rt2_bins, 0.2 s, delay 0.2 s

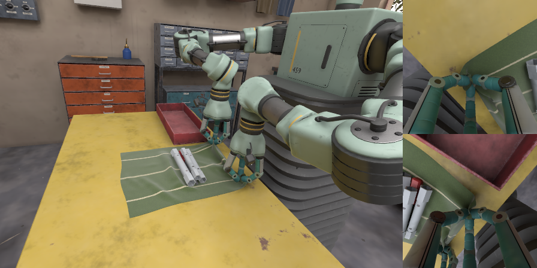R 348 -85 40, 0 0 -100, -100 0 0, 1, tips 0 -10 144, 7 4 142, -7 3 142. L 340 93 9, 1 0 -100, 100 0 1, 4, tips 0 13 141, 8 -4 139, -8 -3 139. Base. Camera 653 512 373, -36 -83 -42, -93 36 8

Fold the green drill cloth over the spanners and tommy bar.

0 128 128 128 128 128 128 254 128 128 128 128 128 128 128 128 128 128 128 128 128 128 128 255 128 125 127 126 129 127 130 129 127 128 128 128
